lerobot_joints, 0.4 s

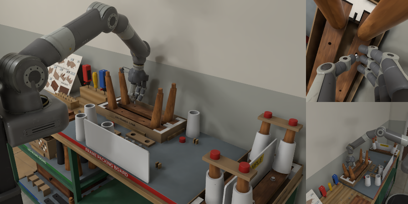R joints -13 64 13 63 -18 60 -22, 714 291 906, -2 18 -98, 90 43 6, 9, tips 0 -15 176, 30 12 177, 0 17 179, -30 12 177. Torso joints 857. Base. Camera -206 -923 1515, 60 70 -39, 75 -66 0
{"j1.pos": -12.9, "j2.pos": 64.2, "j3.pos": 13.5, "j4.pos": 63.3, "j5.pos": -18.4, "j6.pos": 59.7, "j7.pos": -21.7, "grip.pos": 6, "thumb_x.pos": 0.0, "thumb_y.pos": -15.1, "thumb_z.pos": 175.5, "index_x.pos": 30.3, "index_y.pos": 12.1, "index_z.pos": 176.5, "middle_x.pos": 0.0, "middle_y.pos": 16.7, "middle_z.pos": 178.7, "ring_x.pos": -30.3, "ring_y.pos": 11.9, "ring_z.pos": 176.7, "t1.pos": 857.3, "forward.pos": 0.0, "left.pos": 0.0, "turn_left.pos": 0.0}

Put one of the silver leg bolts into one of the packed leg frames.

{"j1.pos": -12.9, "j2.pos": 64.5, "j3.pos": 13.5, "j4.pos": 63.3, "j5.pos": -18.3, "j6.pos": 59.1, "j7.pos": -21.6, "grip.pos": 0, "thumb_x.pos": 0.0, "thumb_y.pos": -10.0, "thumb_z.pos": 173.5, "index_x.pos": 30.3, "index_y.pos": 12.4, "index_z.pos": 176.2, "middle_x.pos": 0.0, "middle_y.pos": 8.6, "middle_z.pos": 175.7, "ring_x.pos": -30.3, "ring_y.pos": 11.5, "ring_z.pos": 176.5, "t1.pos": 857.2, "forward.pos": -0.2, "left.pos": 0.0, "turn_left.pos": 0.0}
